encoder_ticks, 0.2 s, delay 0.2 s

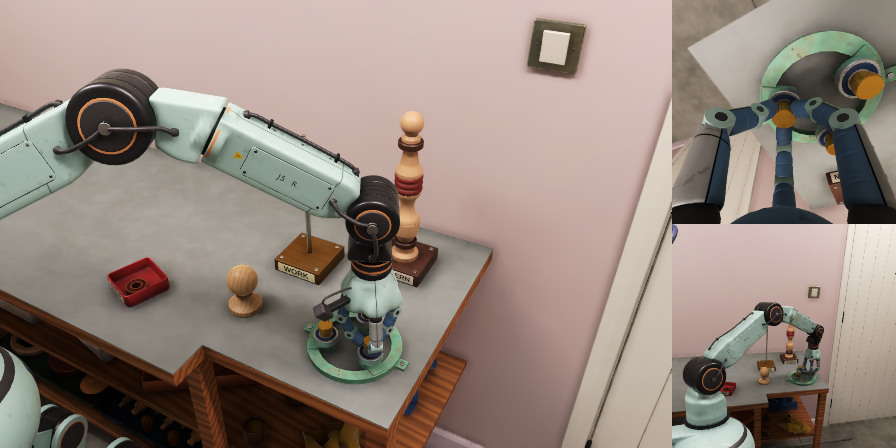R joints 62 52 63 11 60 -100, 280 -569 782, 0 0 -100, 83 55 0, 17, tips 0 -16 146, 14 8 146, -15 9 146. Torso joints 159. Base. Camera -357 -837 1496, 73 37 -57, 44 -90 -2
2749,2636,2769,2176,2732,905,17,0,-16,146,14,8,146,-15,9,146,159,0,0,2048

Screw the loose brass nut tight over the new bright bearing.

2748,2639,2767,2176,2730,1499,2,0,4,135,-11,-5,129,10,-5,129,159,0,0,2048
